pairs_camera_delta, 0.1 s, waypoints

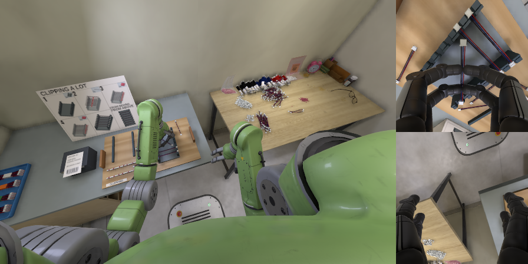R 148 126 630, 0 45 90, -100 -3 2, 126, tips 18 -79 144, 18 78 144, -18 78 144, -18 -78 144. L -187 49 730, -1 53 85, -50 73 -46, 0, tips 18 8 130, 18 -7 131, -18 -7 131, -18 8 130. Base. Camera 713, 0 -53 -85

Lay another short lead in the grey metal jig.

R: position x=+0 y=+0 z=+0 rotation rx=+0.1 ry=+0.0 rz=+0.0 thumb thumb_x=+0 thumb_y=+0 thumb_z=+0 index index_x=+0 index_y=+0 index_z=+0 middle middle_x=+0 middle_y=+0 middle_z=+0 ring ring_x=+0 ring_y=+0 ring_z=+0 | L: position x=+3 y=+7 z=-4 rotation rx=+0.0 ry=-4.8 rz=-8.2 thumb thumb_x=+0 thumb_y=-2 thumb_z=-1 index index_x=+0 index_y=+5 index_z=-3 middle middle_x=+0 middle_y=+6 middle_z=-4 ring ring_x=+0 ring_y=-5 ring_z=-3 | base forward=+0 left=+0 turn_left=+0.0
